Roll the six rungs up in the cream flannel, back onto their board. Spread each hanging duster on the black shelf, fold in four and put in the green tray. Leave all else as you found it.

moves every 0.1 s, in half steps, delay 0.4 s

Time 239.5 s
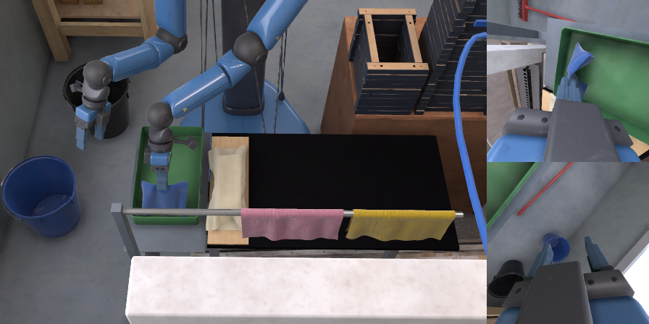C558 R392850484477591465450458425064e450825565 L447862453497589455500545589003e511799529

L499518525507502502500
L502522526507502502500
L502524523507500502500
L499526523
L499530523504500502500
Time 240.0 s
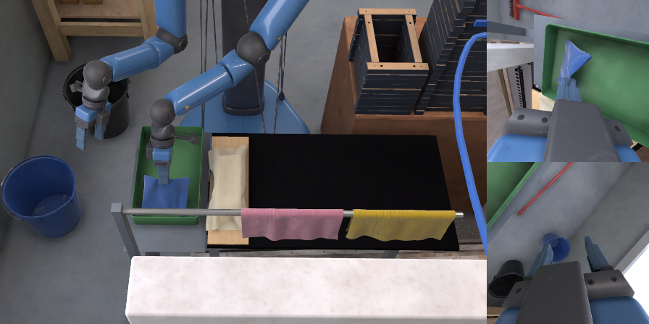C558 R392850484477591465450458425064e450825565 L447866460495591460499540591003e513802532

L501532521504502502500
L501530518504502502500
L501528516504500502500
L500528514506500500500
L500528514506500500500
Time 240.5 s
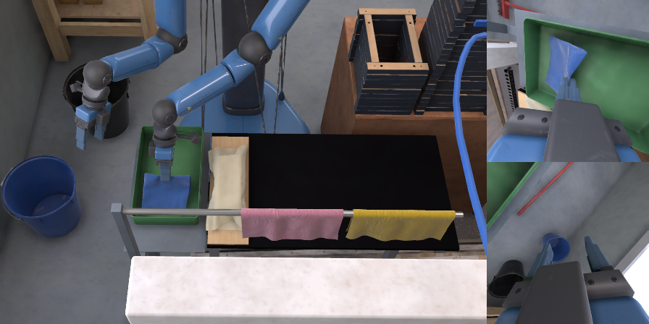C558 R392850484477591465450458425064e450825565 L447873467494593464499536593003e514804534

L500526511
L501526510503500500500
L501520507
L500512503503500500500
L499506501
